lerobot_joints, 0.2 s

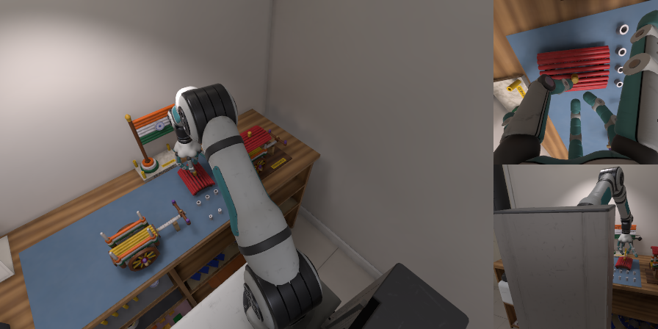R joints 12 50 79 0 51 -127, 680 -130 123, -1 0 -100, -43 90 0, 26, tips 0 -21 147, 112 -36 130, 13 17 147, -13 17 147, -113 -36 129. Torso joints 742. Base. Camera 4 135 887, 51 -43 -74, -65 -76 0
{"j1.pos": 11.9, "j2.pos": 50.5, "j3.pos": 79.2, "j4.pos": -0.1, "j5.pos": 50.6, "j6.pos": -127.1, "grip.pos": 17, "thumb_x.pos": 0.0, "thumb_y.pos": -21.1, "thumb_z.pos": 146.7, "index_x.pos": 111.7, "index_y.pos": -36.3, "index_z.pos": 130.2, "middle_x.pos": 12.6, "middle_y.pos": 17.1, "middle_z.pos": 146.7, "ring_x.pos": -12.7, "ring_y.pos": 17.0, "ring_z.pos": 146.6, "little_x.pos": -112.9, "little_y.pos": -36.2, "little_z.pos": 129.2, "t1.pos": 742.4, "forward.pos": 0.0, "left.pos": 0.0, "turn_left.pos": 0.0}

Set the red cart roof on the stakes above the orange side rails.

{"j1.pos": 12.0, "j2.pos": 51.9, "j3.pos": 79.0, "j4.pos": -0.1, "j5.pos": 49.1, "j6.pos": -127.1, "grip.pos": 17, "thumb_x.pos": 0.0, "thumb_y.pos": -21.3, "thumb_z.pos": 146.7, "index_x.pos": 113.8, "index_y.pos": -37.1, "index_z.pos": 128.1, "middle_x.pos": 12.8, "middle_y.pos": 17.1, "middle_z.pos": 146.7, "ring_x.pos": -12.9, "ring_y.pos": 17.1, "ring_z.pos": 146.6, "little_x.pos": -112.9, "little_y.pos": -36.1, "little_z.pos": 129.3, "t1.pos": 742.4, "forward.pos": 0.0, "left.pos": 0.0, "turn_left.pos": 0.0}
